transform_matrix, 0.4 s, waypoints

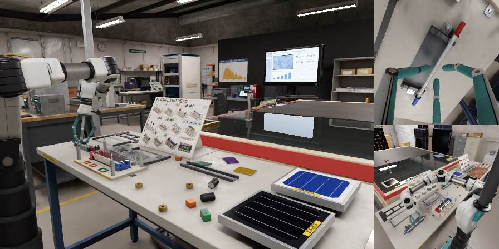R 348 271 41, -19 -3 -98, -97 -16 20, 32, tips 0 -23 199, 19 11 199, -19 11 200. Base. Camera -7 -1174 374, 59 79 -18, 80 -60 -2
matrix: 0.164 -0.967 -0.194 0.348 -0.986 -0.161 -0.034 0.271 0.002 0.197 -0.980 0.041; gripper: 0.032; thumb: 0.000 -0.023 0.199; index: 0.019 0.011 0.199; middle: -0.019 0.011 0.200
base: 0.000 0.000 0.000

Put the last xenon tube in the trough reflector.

matrix: 0.164 -0.967 -0.195 0.347 -0.986 -0.161 -0.034 0.271 0.001 0.198 -0.980 0.027; middle: -0.020 0.011 0.200
